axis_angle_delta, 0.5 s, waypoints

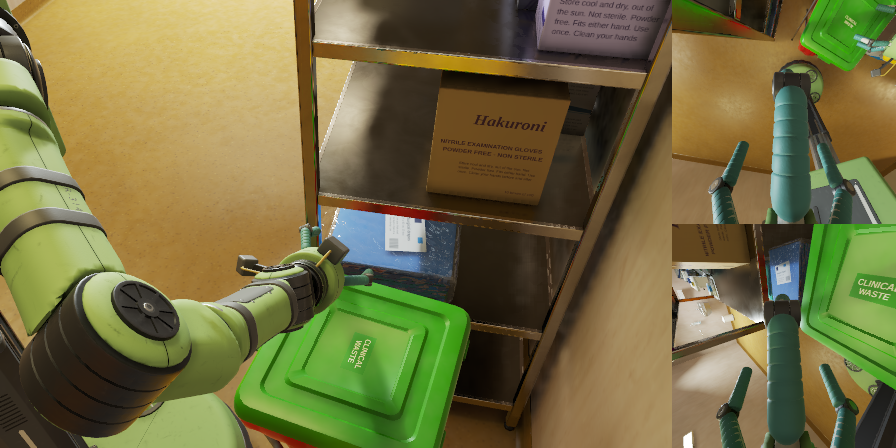R 402 -287 968, 60 50 -62, -5 -75 -66, 102. L 414 -10 1306, 0 0 -100, 0 -100 0, 102. Camera 85 -790 1638, 39 60 -70, 84 -55 -1

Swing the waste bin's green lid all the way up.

right position: -7.5 10.1 -13.0; rotation: -0.22 -0.29 -0.93 37.2
left position: 0.0 0.0 0.0
